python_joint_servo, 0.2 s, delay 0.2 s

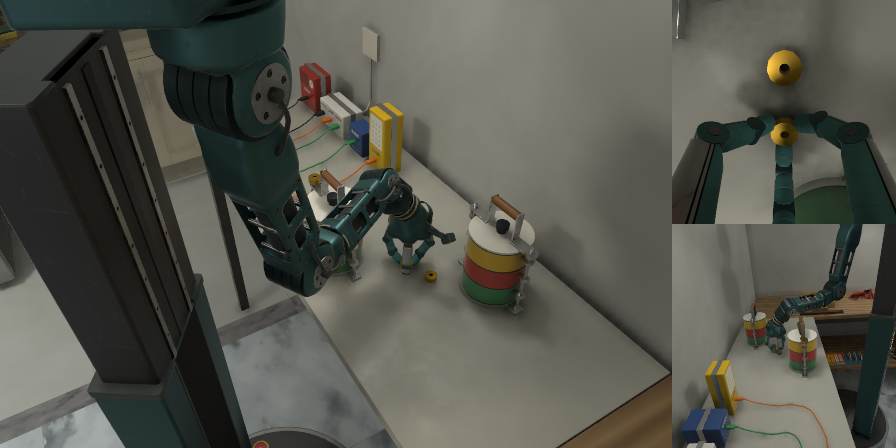R joints -62 7 84 -26 -60 -136, 306 330 17, 0 0 -100, -91 -42 0, 23, tips 0 -19 152, 17 10 152, -18 10 152. Torso joints 836. Base. Camera 231 -504 860, -7 75 -66, 100 6 -4
arm.servo_j([-1.077, 0.130, 1.467, -0.461, -1.055, -2.376])
arm.gripper.move(0.023)
arm.move_thumb(0.000, -0.019, 0.152)
arm.move_index(0.017, 0.010, 0.152)
arm.move_middle(-0.018, 0.010, 0.152)
torso.move(0.836)
base.move(0.000, 0.000, 0.000)

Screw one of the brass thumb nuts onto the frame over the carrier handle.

arm.servo_j([-1.070, 0.139, 1.586, -0.432, -1.171, -2.441])
arm.gripper.move(0.008)
arm.move_thumb(0.000, -0.013, 0.150)
arm.move_index(0.010, 0.006, 0.149)
arm.move_middle(-0.012, 0.007, 0.149)
